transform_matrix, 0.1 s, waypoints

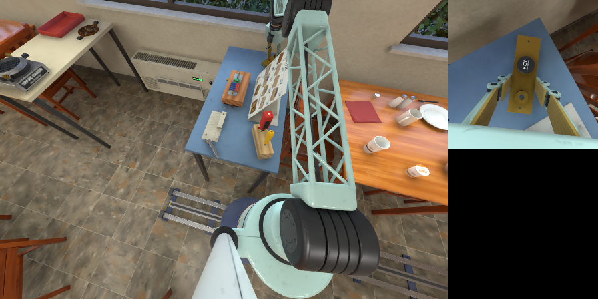R 1175 -86 60, 17 -18 -97, -75 -66 0, 65. Base. Camera 41 214 792, 43 3 -90, 6 -100 0
matrix: 0.643 -0.748 0.165 1.175 -0.725 -0.664 -0.184 -0.086 0.248 -0.001 -0.969 0.060; gripper: 0.065
base: 0.000 0.000 0.000

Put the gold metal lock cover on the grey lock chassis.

matrix: 0.807 -0.556 0.199 1.174 -0.540 -0.831 -0.133 -0.084 0.240 0.000 -0.971 0.163; gripper: 0.056
base: 0.001 0.000 0.000
